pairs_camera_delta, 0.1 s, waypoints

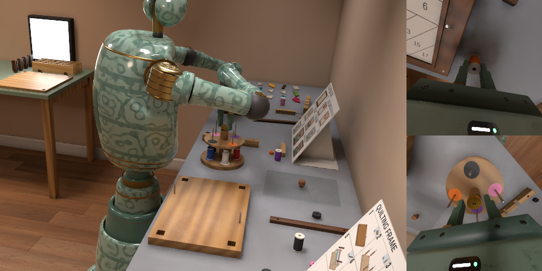R 89 -41 1752, -5 93 37, -64 -31 70, 44. L 146 -140 2301, -7 92 38, 4 38 -92, 25. Base. Camera 778, 6 -92 -38

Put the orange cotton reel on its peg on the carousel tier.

R: position x=+0 y=+0 z=+0 rotation rx=+1.3 ry=-25.1 rz=-9.7 | L: position x=-1 y=+2 z=+1 rotation rx=+0.2 ry=+0.0 rz=+0.1 grip=-3 | base forward=+0 left=+0 turn_left=+0.0
